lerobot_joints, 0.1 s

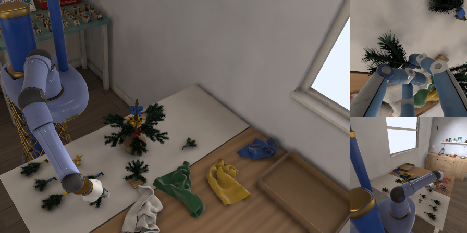R joints 30 75 30 60 -4 61 -114, 620 -45 52, -6 48 -88, -13 87 48, 11, tips 0 20 119, 10 3 148, -9 2 148. Torso joints 575. Base. Camera 1255 -392 1211, -48 55 -68, 66 74 13
{"j1.pos": 30.2, "j2.pos": 75.1, "j3.pos": 29.9, "j4.pos": 59.5, "j5.pos": -3.6, "j6.pos": 61.1, "j7.pos": -114.4, "grip.pos": 8, "thumb_x.pos": 0.0, "thumb_y.pos": 20.2, "thumb_z.pos": 119.0, "index_x.pos": 9.8, "index_y.pos": 3.0, "index_z.pos": 148.1, "middle_x.pos": -9.4, "middle_y.pos": 2.3, "middle_z.pos": 148.0, "t1.pos": 574.6, "forward.pos": 0.0, "left.pos": 0.0, "turn_left.pos": 0.0}

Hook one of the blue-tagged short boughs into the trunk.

{"j1.pos": 28.2, "j2.pos": 66.9, "j3.pos": 31.2, "j4.pos": 66.6, "j5.pos": -5.9, "j6.pos": 61.5, "j7.pos": -115.9, "grip.pos": 8, "thumb_x.pos": 0.0, "thumb_y.pos": 19.9, "thumb_z.pos": 118.7, "index_x.pos": -9.9, "index_y.pos": -0.1, "index_z.pos": 137.6, "middle_x.pos": 10.3, "middle_y.pos": -1.3, "middle_z.pos": 137.4, "t1.pos": 574.7, "forward.pos": 0.0, "left.pos": 0.0, "turn_left.pos": 0.0}
